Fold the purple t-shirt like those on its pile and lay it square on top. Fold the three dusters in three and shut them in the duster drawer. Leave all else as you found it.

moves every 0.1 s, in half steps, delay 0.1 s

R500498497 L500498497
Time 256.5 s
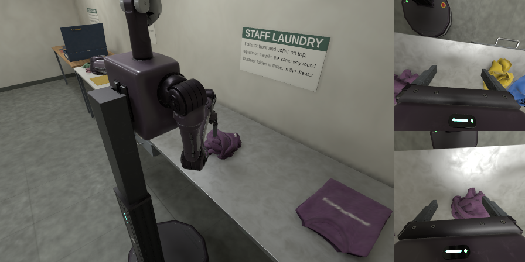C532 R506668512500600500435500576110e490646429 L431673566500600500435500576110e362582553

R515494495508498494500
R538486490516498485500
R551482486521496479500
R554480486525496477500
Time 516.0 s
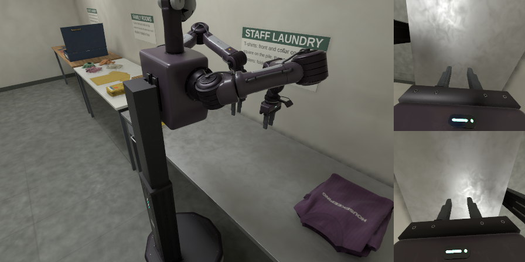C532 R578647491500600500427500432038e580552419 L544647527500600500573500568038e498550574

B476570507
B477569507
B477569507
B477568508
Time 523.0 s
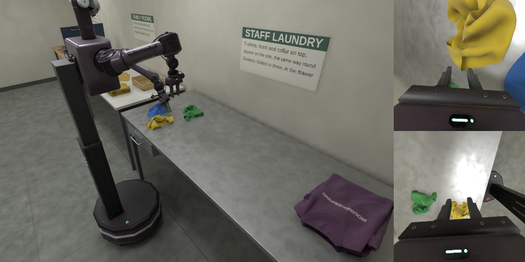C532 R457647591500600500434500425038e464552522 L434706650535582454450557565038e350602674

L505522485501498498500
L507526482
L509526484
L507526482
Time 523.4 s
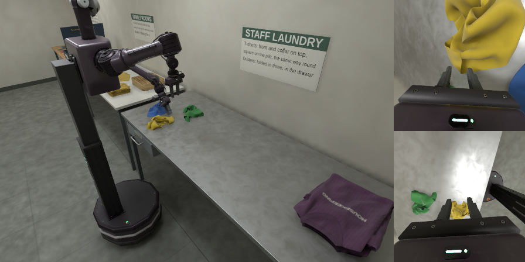C532 R457647591500600500434500425038e464552522 L436711648535582455450557565038e351605672

L506524484
L509514484
L510504485
L510500482
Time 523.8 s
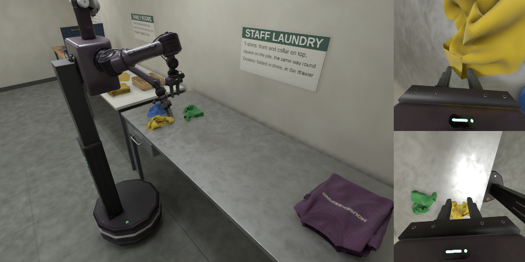C532 R457647591500600500434500425038e464552522 L438716644535582455450557565038e354609668

L509500484
hold
L501498496
hold
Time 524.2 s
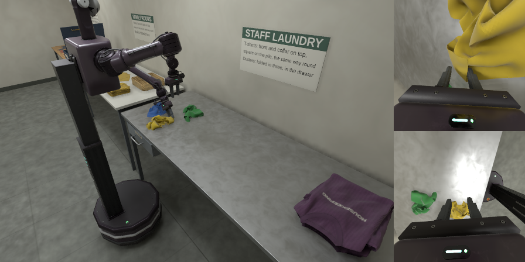C532 R457647591500600500434500425038e464552522 L440716642535582455450557565038e356609666

hold
L496500499500500500497
L494500500
L496500502500500500497
L497500500500500500497
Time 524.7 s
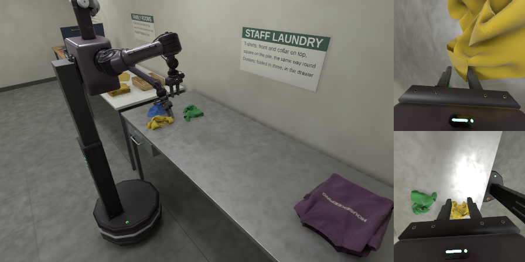C532 R457647591500600500434500425038e464552522 L440716642535582455450557565038e356610666

L497500500
L496500502500500500497
hold
L496500499500500500497
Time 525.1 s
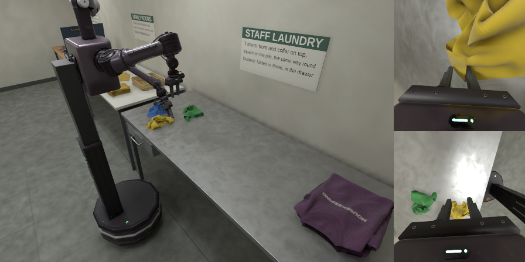C532 R457647591500600500434500425038e464552522 L440717642535582455450557565032e356610666

L496500502
L496500502500500500497
hold
L498498499500500500497
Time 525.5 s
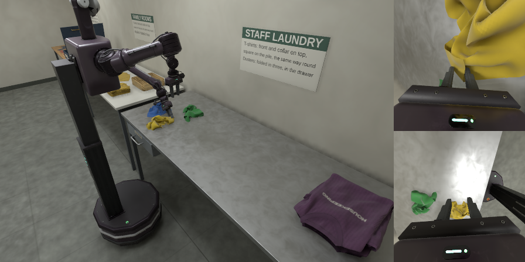C532 R457647591500600500434500425038e464552522 L439717643535582455450557565026e356610666

L498498499
L498498499501500498497
hold
L496498499500500500497
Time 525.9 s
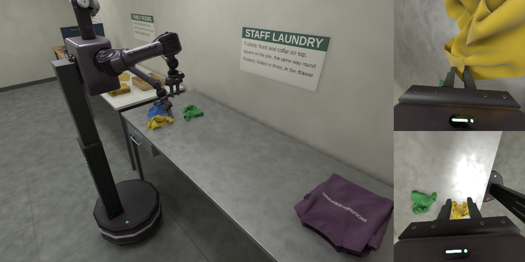C532 R457647591500600500434500425038e464552522 L439717643535582455450557565020e356610666

hold
L497498500500500500497
hold
L498498499500500500497
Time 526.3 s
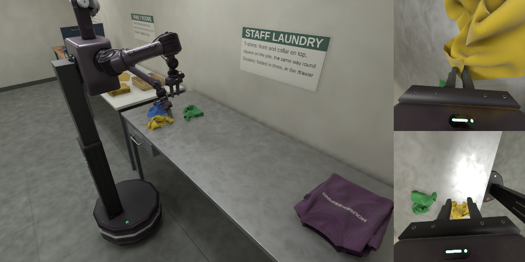C532 R457647591500600500434500425038e464552522 L439717643535582455450557565014e356610666

hold
L498498499500500500497
hold
L497498497500500500497
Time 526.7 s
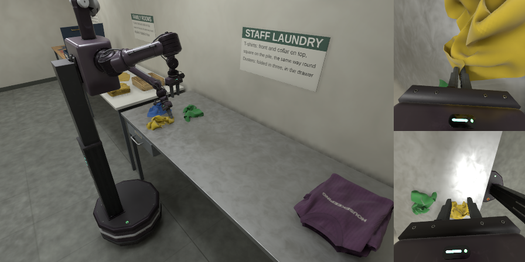C532 R457647591500600500434500425038e464552522 L439717643535582455450557565006e356610666

hold
hold
L497498500
hold
L497498500500500500506
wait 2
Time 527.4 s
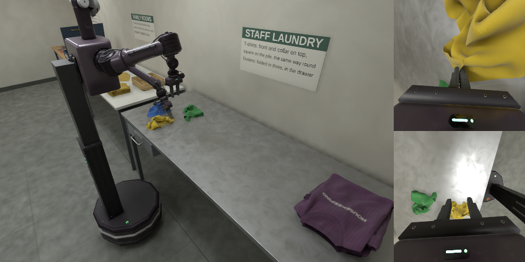C532 R457647591500600500434500425038e464552522 L439717643535582455450557565002e356610666

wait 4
L493472499506506502500e505474512
L489446498510512506500
L487436500513516509500
L486438501513516509500
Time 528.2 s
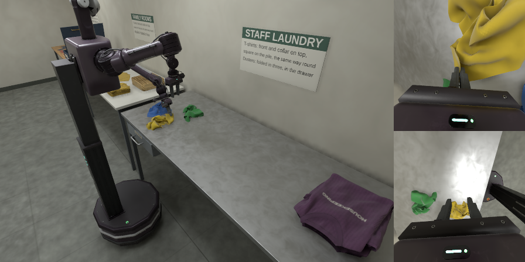C532 R457647591500600500434500425038e464552522 L438710643530585457452552571002e356605669

L487436500513516509500
L487436500512516508500
L486438498512522505500e515448510
L483440496511530502500
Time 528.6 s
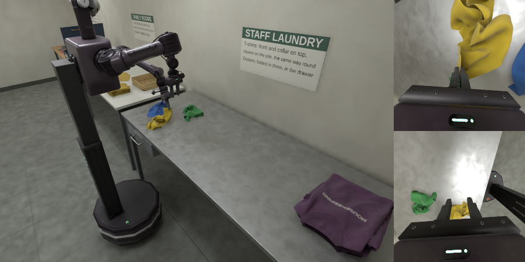C532 R457647591500600500434500425038e464552522 L436696643521591463459542581002e357594673

L481438494511534499500
L483438496510534498500
L483440496510532498500
L484440494511532499500
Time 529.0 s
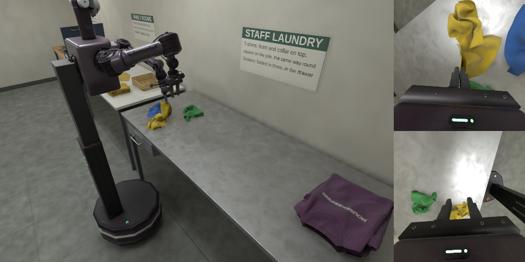C532 R457647591500600500434500425038e464552522 L432683642513593467481535592002e357583676

L484440494513534498500
L484440494511534499500e513448498
L483440496511532499500e510448495
L483438496511532499500e507450495
